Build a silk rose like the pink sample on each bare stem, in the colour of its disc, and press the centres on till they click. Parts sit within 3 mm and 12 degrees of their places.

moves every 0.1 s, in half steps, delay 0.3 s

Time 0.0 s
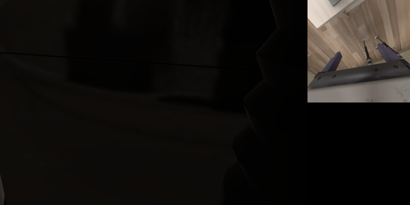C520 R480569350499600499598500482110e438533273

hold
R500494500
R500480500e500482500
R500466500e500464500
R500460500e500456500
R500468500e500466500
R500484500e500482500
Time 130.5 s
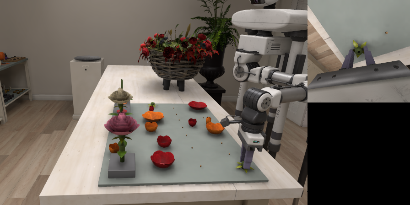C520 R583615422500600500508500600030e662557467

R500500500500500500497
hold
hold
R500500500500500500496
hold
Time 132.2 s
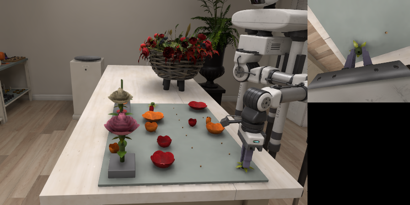C520 R583611423500600500508500600020e661555467

R438452568
R434458573502496501500e464474489
R433462575e455474487
R433464575503496500500e452476487
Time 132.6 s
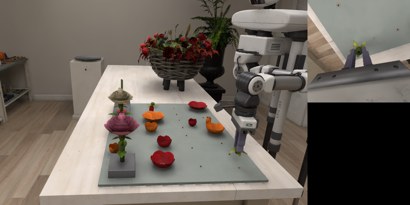C520 R572600434500600499505501600020e657549466

R433468575e447476488
R432470577500496500500e444478489
R432470579e440476491
R432472577500496500500e436474493
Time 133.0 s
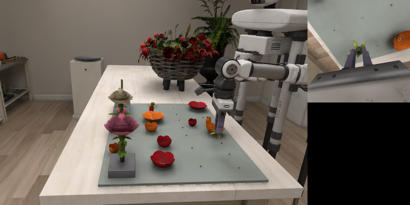C520 R558592450501600500503500600020e647543463

R431474578e429476495
R431474578502498501500e427478499
R431474578502496501500e424478502
R432474577e421476507
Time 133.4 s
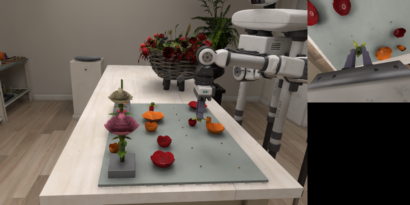C520 R543586467501600499500501600020e633538461

R431476578500496500500e419478510
R431478578e415480515
R431480578502496501500e416478520
R431480578e415480525
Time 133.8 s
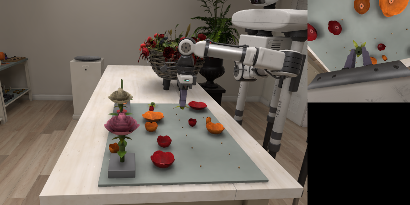C520 R530581481500600500498500600020e615533463

R431480578500498500500e414484529
R431480578500496500500e414484536
R431480578e415484542
R431482578502496501500e417486546
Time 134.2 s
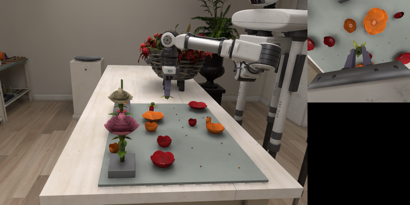C520 R513576500501600500495500600020e596528468

R431484578e419490550
R430484580499496502500e420492556
R430484580e421494561
R430486580500498500500e426494567
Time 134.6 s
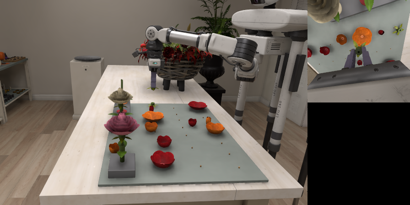C520 R498572517501600501493500600020e578525478

R431488578502496501500
R431488578
R431490578499496502500
R431494578e436506592
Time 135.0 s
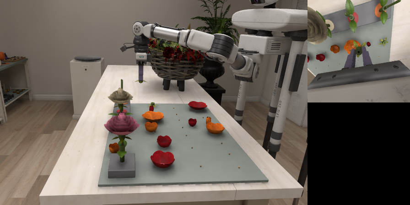C520 R483569534501600500490500599020e561524492

R436500575500498500500e444508593
R446506560500498500500
R461514543499498502500
R479520522500498503500
